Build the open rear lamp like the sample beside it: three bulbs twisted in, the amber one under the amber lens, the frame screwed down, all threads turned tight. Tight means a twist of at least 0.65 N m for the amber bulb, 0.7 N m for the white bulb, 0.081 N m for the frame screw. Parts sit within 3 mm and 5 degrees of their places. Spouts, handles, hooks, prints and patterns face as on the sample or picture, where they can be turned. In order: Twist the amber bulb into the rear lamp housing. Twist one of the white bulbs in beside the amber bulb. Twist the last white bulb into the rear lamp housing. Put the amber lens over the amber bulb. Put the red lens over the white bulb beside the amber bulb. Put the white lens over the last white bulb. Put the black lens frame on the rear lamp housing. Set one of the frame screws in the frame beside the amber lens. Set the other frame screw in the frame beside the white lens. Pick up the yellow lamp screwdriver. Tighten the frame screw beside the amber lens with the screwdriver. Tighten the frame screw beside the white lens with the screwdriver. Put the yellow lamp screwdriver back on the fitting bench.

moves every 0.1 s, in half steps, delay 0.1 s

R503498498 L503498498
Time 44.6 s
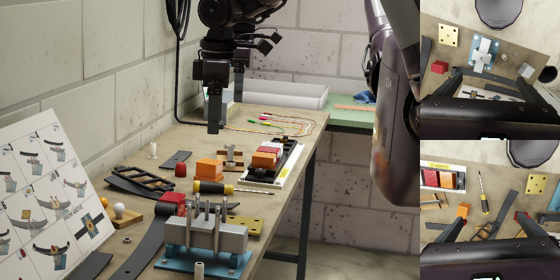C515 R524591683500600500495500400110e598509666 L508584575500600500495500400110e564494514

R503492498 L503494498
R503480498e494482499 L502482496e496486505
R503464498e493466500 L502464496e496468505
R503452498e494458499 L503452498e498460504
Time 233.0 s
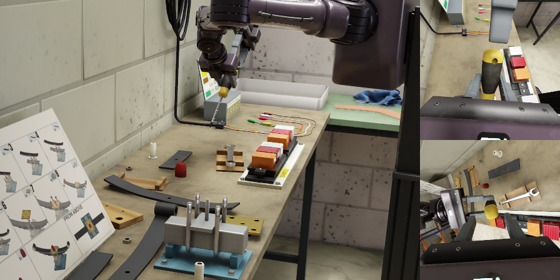C515 R526584787471575441532566568058e617531856 L522600778530571564590500457035e517534660

L502498498
hold
hold
R504498499 L501498496
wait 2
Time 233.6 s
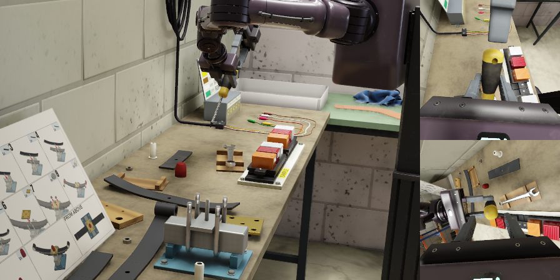C515 R526584787471575441532566568058e618531856 L521600778530571564590500457035e517534660

hold
R498506492
R495514487
R494522481
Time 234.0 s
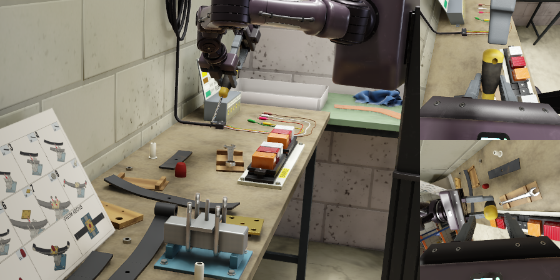C515 R526585787471575441532566568058e617531856 L522600778530571564590500457035e517534660

R491528477
R491530473
R491528475
R492524479e476506491
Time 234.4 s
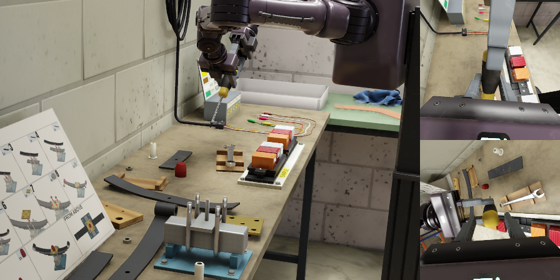C515 R523591782471575441532566568058e613534855 L521600778530571564590500457035e517534660

R495520483e480502492
R497514486
R500508492
R501502496
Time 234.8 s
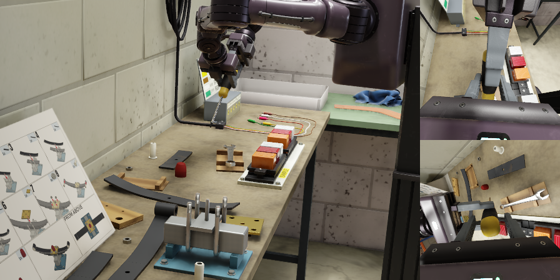C515 R522595778471575441532566568058e610535854 L521600778530571564590500457035e517534660

R502500498
hold
R502498500500500500493
hold
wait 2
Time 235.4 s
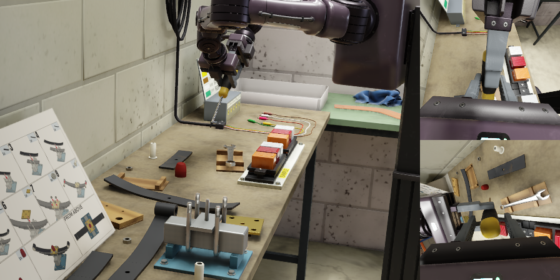C515 R521596778471575441532566568058e609535853 L521600778530571564590500457035e517534660

hold
R502498498500500500493
hold
R504498499500500500493
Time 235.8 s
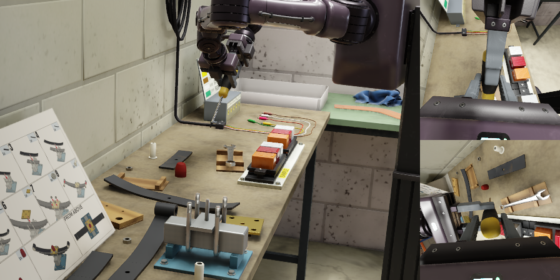C515 R521596778471575441532566568044e609535853 L521600778530571564590500457035e517534660

hold
R502498500500500500493
hold
R502498498500500500493
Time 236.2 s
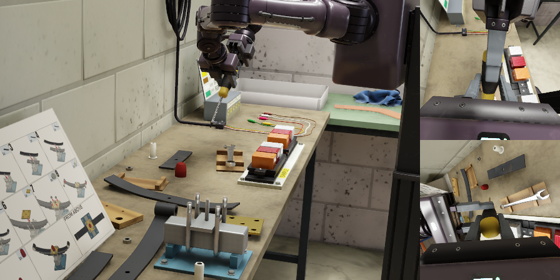C515 R522596778472575441532566568031e609535853 L521600778530571564590500457035e517534660

hold
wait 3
L504498499500500502523
hold
hold
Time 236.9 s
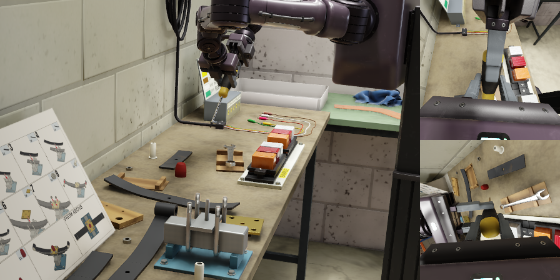C515 R522596778471575441532566568031e609535853 L521600778530571564591500458035e517533660

hold
hold
hold
L499496496
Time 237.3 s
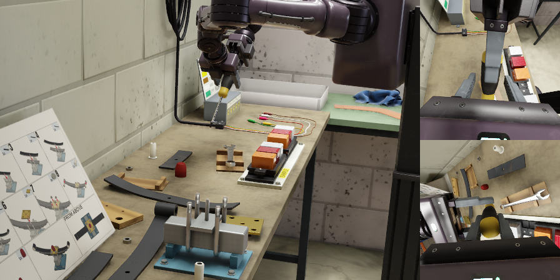C515 R521596778472575441532566568031e609535853 L522600778530571564590500457058e517533660

L498488488
L491476477
L487462466
L484454458
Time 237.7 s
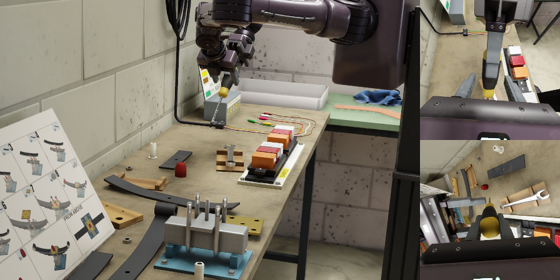C515 R521596778472575441532566568031e609535853 L520596774530571564591501457058e518532657

L483452456e517474470
L487460464e514478477
L491472475e508492490
L495484487
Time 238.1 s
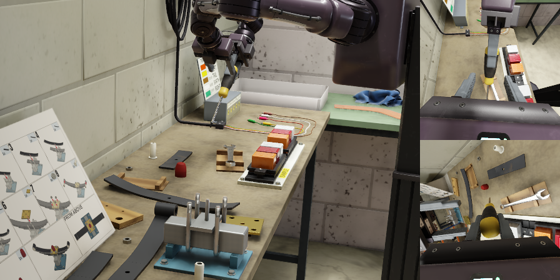C515 R522596778472575441532566568031e609535853 L516587766530571564591501458058e522528650

hold
hold
L504498499
hold
hold
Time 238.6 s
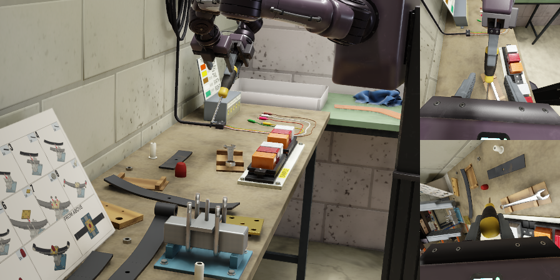C515 R521596778472575441532566568031e609535853 L515586765530571564590500457058e523528648

R506496499502498502500 L498500488
R512492498507494503500 L491500477
R521488494513490504500 L481498457
R529484492519484504500 L472498438
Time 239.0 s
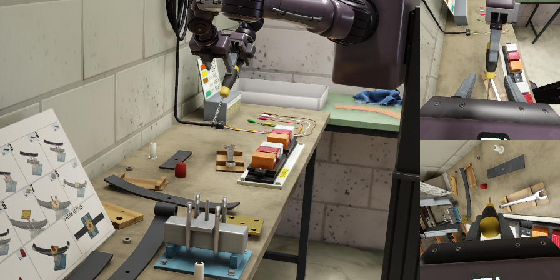C515 R523595778473577443530563571031e609534853 L514586762530571564590500457058e524528647

R535478491525480505500 L468498429
R539476490527478505500 L470498432
R543480491527476503500 L478500451
R544486493525476501500 L488500472
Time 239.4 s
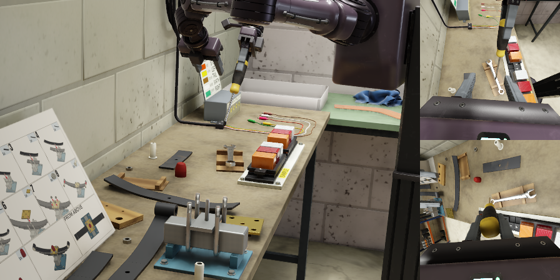C515 R530591776478586455515549586031e607527852 L507586747530570564591501458058e529529638

R546492493525476501500 L496498489
R547496493524474499500
R549498490524472499500
R549500490524472497500e477464474
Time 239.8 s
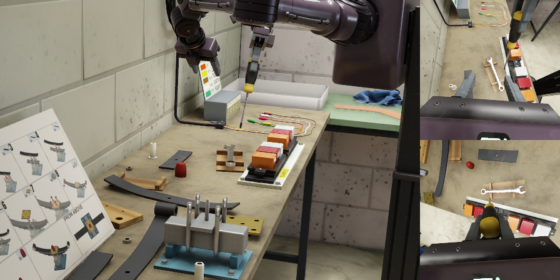C515 R540589774485594469497531595031e604520848 L505586745530571564590501457058e530529636

R549502490524474497500e476464470
R549502490524474495500e477456466
R547506491523472493500e478450462
R545508491521472494500e478456460
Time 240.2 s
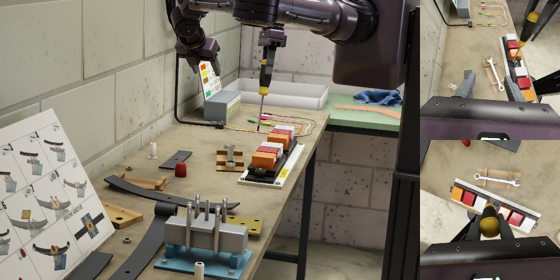C515 R550590772493599485478513597031e600511842 L505586744530571564590500457058e530529636

R544510493519476494500e480462461
R538508495517480495500e484462462
R526506497511484496500e488476472
R516502499506484497500e491490483
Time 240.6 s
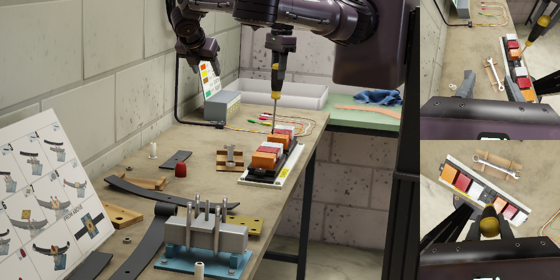C515 R558592770499600498461501592031e596502834 L505586744530571564590500457058e530529637

R510500500502458498500e496492491
R504500501500426500500e502488491
R502498502500412500500
R504498499500410500500
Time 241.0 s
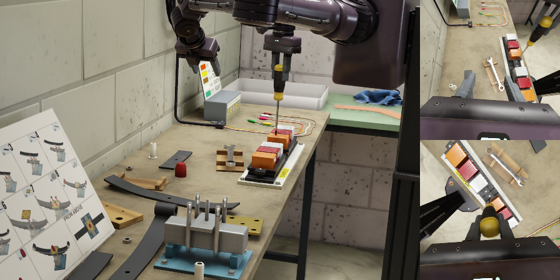C515 R560593770500600500428500569031e595499831 L505586745530571564590500457058e530529637

R504498499500410500500
R502498502500410500500
R502498502498408500500e509486492
R502498502498414500500
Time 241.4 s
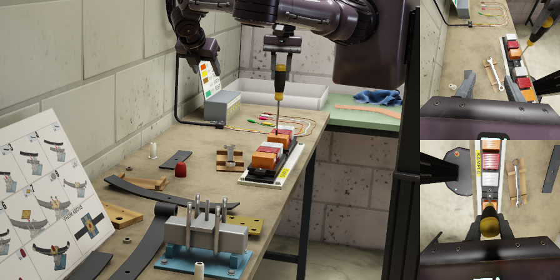C515 R560593770500600500400500507031e596496829 L505586744530571564590501457058e530529637

R504498501500448500500
hold
R502498502500498500500
hold
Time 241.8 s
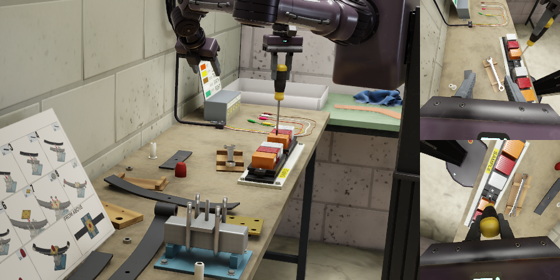C515 R560593770500600500403500475031e597494828 L505586744530571564590501457058e530529637

hold
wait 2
L505498503
hold
L505500503
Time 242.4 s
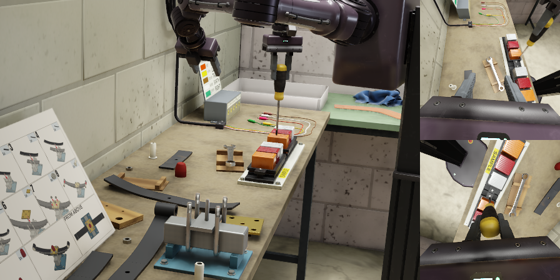C515 R560593770500600500403500475031e597494829 L505586745530571564590501457058e530529637

hold
hold
hold
R504508499
R502518500
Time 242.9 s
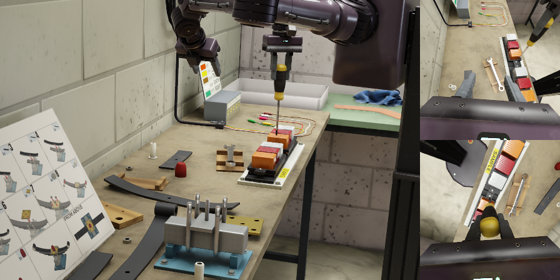C515 R559593770500600500403500475031e597494829 L505586745530571564590500457058e530529637

R502526502
R500530502
R502526502
R502520502
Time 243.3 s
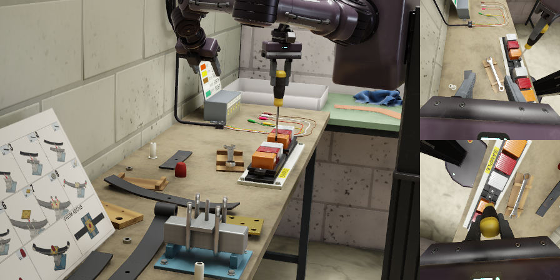C515 R559598770500600500403500475031e594497828 L505586745530571564590501457058e530529637

R502514502
R502510502
R504508499
R504506499
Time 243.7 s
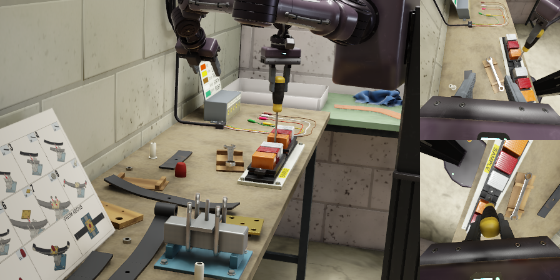C515 R559602770500600500403500475031e592499828 L505586745530571564590501457058e530529637

hold
hold
R504504499 L502498502
R506504499498506500500
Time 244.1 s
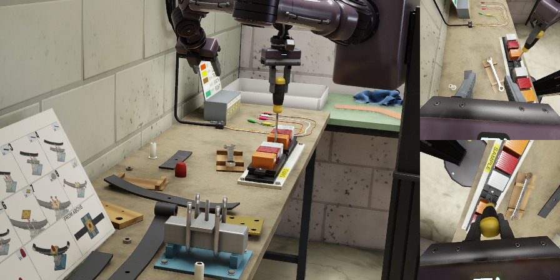C515 R559603770500600501403501475031e592499828 L505586745530571564590501457058e530529637

R506506499498544502500
R506504499498586502500e496516509
R504502499498604500500
R502502500498606500500
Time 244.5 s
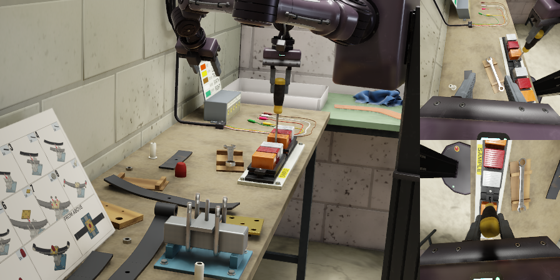C515 R560603770500600501402500518031e591500828 L505586745530571564590501457058e530529637

R502502500498608502500
R504502499498608502500e496520513
R502502500498608502500
R502502500498608502500
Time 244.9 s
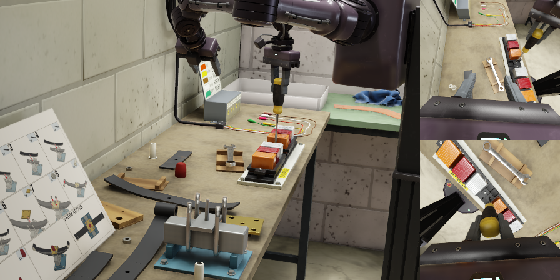C515 R560603770501600501445499584031e590505830 L505586745530571564590501457058e530529637

R502502500499608504500e498520513
R502502500499608504500
R500502500498608502500e502498502
R500502500498608502500e504492497
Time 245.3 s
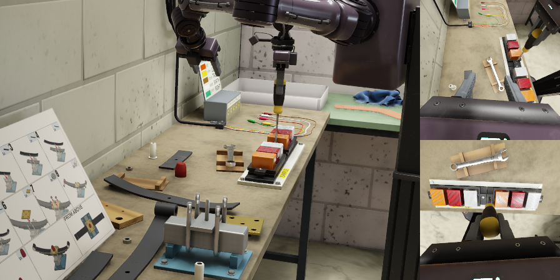C515 R560603770501600501524499597031e589509832 L505586745530571564590501457058e530529637

R502502500501608504500
R502502500501606504500e499510504
R500502502500608502500e504494499
R500502502500608502500
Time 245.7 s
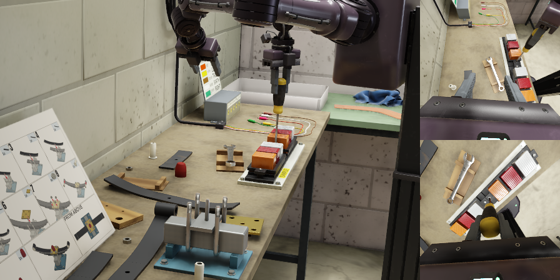C515 R560603770501600500587499549031e589508832 L505586745530571564590501457058e530529637

R502502502501608504500e497510505
R503502504500608502500e500498500
R503502504500608502500e501492496
R502502502502608502500
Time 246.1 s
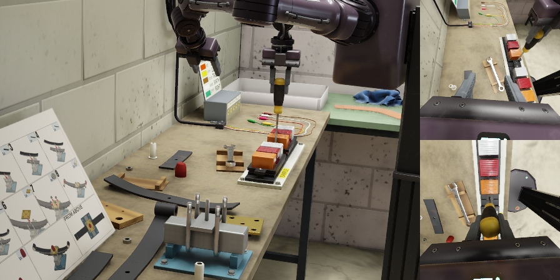C515 R560603770501600499595499470031e589508832 L505586745530571564590501457058e530529637

R502502502502608502500e494514503
R503502504500608500500e500500498
R503502504500608500500e501492496
R504502501500600500500
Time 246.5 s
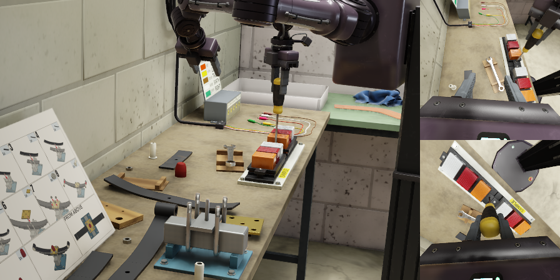C515 R559603770500600500553500415031e589508832 L505586745530571564590500457058e530529637

R506502501500562500500
R504502501500522500500
hold
hold
